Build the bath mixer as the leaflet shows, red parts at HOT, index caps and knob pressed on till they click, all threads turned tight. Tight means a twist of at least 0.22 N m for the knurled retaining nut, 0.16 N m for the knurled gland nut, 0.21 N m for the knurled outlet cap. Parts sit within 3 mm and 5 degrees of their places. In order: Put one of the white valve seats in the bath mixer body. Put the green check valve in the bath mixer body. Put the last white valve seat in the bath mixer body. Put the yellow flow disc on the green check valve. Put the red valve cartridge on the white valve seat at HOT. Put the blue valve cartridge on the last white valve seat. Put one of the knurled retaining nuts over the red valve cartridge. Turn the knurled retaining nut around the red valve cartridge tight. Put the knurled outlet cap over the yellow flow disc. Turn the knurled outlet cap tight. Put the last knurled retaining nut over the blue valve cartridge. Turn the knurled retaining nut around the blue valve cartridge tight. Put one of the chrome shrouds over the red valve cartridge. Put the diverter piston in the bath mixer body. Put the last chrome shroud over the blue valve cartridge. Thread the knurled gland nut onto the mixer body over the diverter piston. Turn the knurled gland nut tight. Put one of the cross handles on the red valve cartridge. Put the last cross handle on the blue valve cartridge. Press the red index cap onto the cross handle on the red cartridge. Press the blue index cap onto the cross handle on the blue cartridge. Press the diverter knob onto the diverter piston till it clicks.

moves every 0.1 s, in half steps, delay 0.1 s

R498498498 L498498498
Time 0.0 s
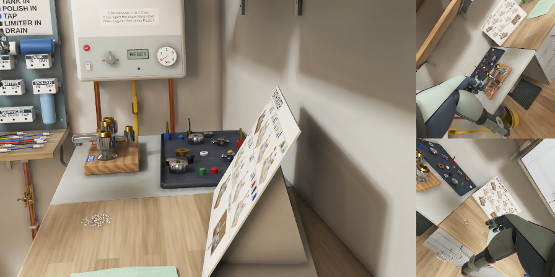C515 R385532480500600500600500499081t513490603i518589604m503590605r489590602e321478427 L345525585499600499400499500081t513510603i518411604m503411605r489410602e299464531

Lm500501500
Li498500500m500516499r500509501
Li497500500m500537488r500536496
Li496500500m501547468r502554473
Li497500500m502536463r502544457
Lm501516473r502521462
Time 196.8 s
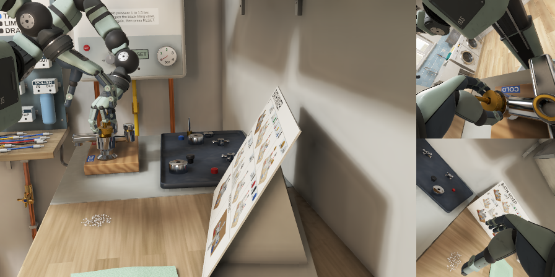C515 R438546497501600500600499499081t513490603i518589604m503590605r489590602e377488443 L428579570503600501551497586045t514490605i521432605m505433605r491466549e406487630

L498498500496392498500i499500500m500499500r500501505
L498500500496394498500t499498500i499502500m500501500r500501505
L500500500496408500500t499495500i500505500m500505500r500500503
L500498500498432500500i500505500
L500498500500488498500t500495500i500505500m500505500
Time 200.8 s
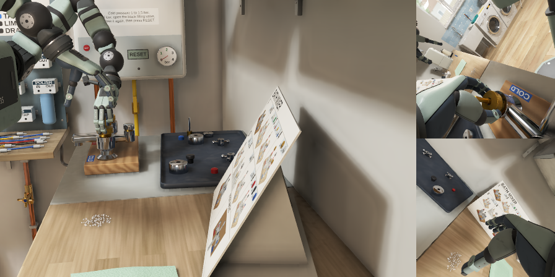C515 R438546497501600500600499499081t513490603i518589604m503590605r489590602e378488443 L428579570502600501517499598036t513486605i520437605m506437605r491466551e399488641

L498500500504610500500
L498500500504610502500
L498500500504610502500r500499498
L498498500504608500500t499487498i499507499m500506499r500499499
L498498500504592500500t500496500i500502500m500502500r500500501
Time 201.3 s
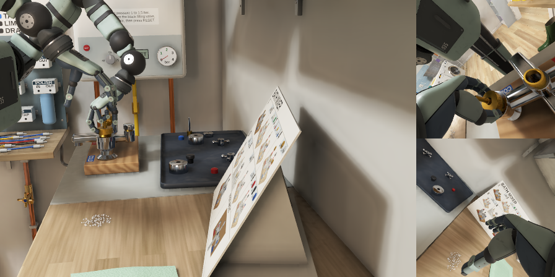C515 R438546497501600500600499499081t513490603i518589604m503590605r489590602e378488443 L427579570502600501594498535036t514486605i520437605m506437605r491465548e409484615

L500498500504568500500t500501500i500499500m500499500r500501501
L500500502500512500500
L498500504498456498500t499501500m500499500
L498500506498418498500i499500500m500499500
L498500506498398498500t500503500i500498500m500497500
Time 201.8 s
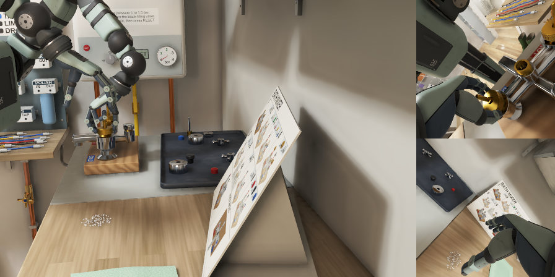C515 R438546496501600501600499499081t513490603i518589604m503590605r489590602e378488443 L428579569502600501598497521040t514488605i520435605m506436605r491466549e408482602

L498500502496392498500i500497500m500497500
L496498500496390498500i500497500
L496498498496390498500i500499500
L498498498496390498500t499500500r500500503
L498498500498392498500t499499500r500500504
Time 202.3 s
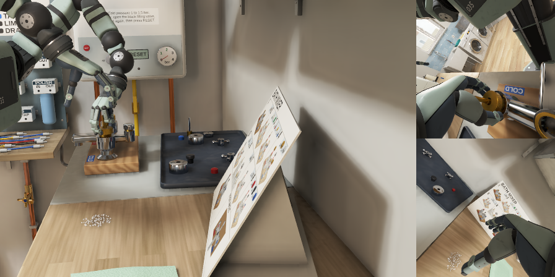C515 R438546497501600500600499499081t513490603i518589604m503590605r489590602e377488443 L428579570503600501532498595046t514491605i520432605m506432605r491466549e403487634

L498498502498394500500t499498500i500502500m500502500r500500506e466502540
L498498500496408498500t499495500i500505500m500505500
L500498500496432498500i500505500
L500500500500488498500t500496500i500505500m500505500
L500500500502544500500t500499500i500501500m500501500
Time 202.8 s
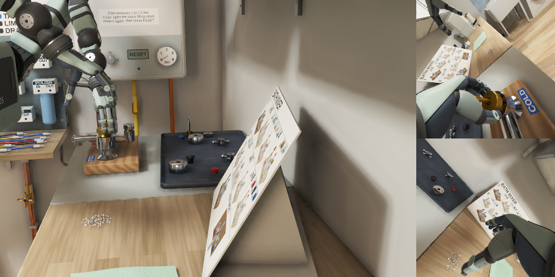C515 R438546497501600500600499499081t513490603i518589604m503590605r489590602e378488443 L427579570502600501456500590039t512487605i520436605m506435606r491466555e395485642

L500500502502582502500t501493499i499503500m500503499r500500499
L498500502502602502500t500486497i499505499m500505498r500500497
L498500500504608502500t500483497i499508499m500507498
L498500498504610500500t499485497i499508498
L498500498502610500500t499484497i499510498m500509498r500500498
